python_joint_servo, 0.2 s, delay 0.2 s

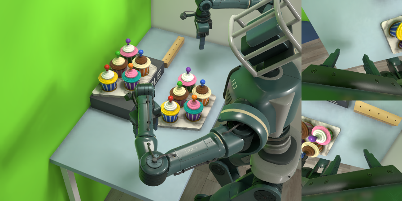R joints 103 77 -94 114 97 -97 8, 388 -360 190, 1 1 -100, 50 -87 0, 71. L joints 93 55 -86 119 94 -95 33, 393 215 167, 0 0 -100, -51 -86 0, 71. Torso joints 363. Base. Camera -69 1121 1381, 30 -63 -72, -91 -42 -2
right.servo_j([1.804, 1.337, -1.635, 1.986, 1.687, -1.691, 0.136])
right.gripper.move(0.071)
left.servo_j([1.621, 0.967, -1.504, 2.071, 1.648, -1.657, 0.573])
left.gripper.move(0.071)
torso.move(0.363)
base.move(0.000, 0.000, 0.000)

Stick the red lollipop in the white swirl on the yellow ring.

right.servo_j([1.769, 1.387, -1.644, 1.954, 1.644, -1.669, 0.049])
